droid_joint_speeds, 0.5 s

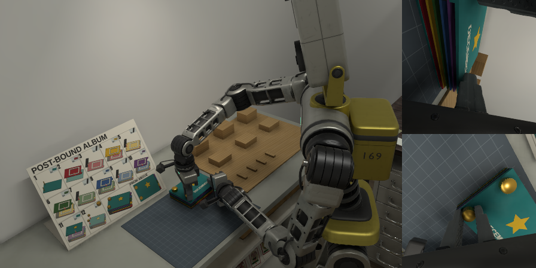R joints 74 19 -95 76 77 -77 -155, 487 -71 52, 0 0 -100, 55 -83 0, 20. L joints 10 0 -48 84 -148 19 65, 424 -166 47, 55 -79 -28, 16 -23 96, 0. Torso joints 464. Base. Camera 134 1005 973, 22 -83 -51, -97 -21 -8

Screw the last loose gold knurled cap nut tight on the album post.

[-0.07, 0.00, 0.11, 0.00, -0.08, -0.07, 1.20, 0.90, 0.00, 0.00, 0.00, 0.00, 0.00, 0.00, 0.00, 1.00, 0.000, 0.000, 0.000, 0.000]
